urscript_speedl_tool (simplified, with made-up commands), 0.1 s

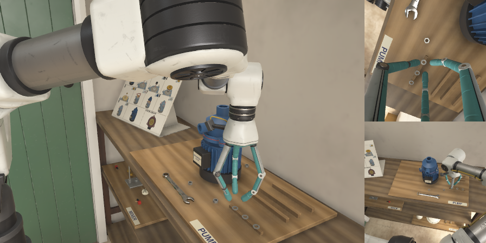R 139 401 631, 0 100 0, 89 0 45, 27, tips 0 -21 199, 17 10 199, -17 10 200. Camera 460, 0 31 95, 100 -1 0

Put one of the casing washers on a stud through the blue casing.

speedl(in_tool([0.001, 0.001, 0.051, 0.00, 0.00, 0.00]), a=5)
rq_move(215)
set_thumb([0.000, 0.000, 0.000])
set_index([0.000, 0.000, 0.000])
set_middle([0.000, 0.000, 0.000])
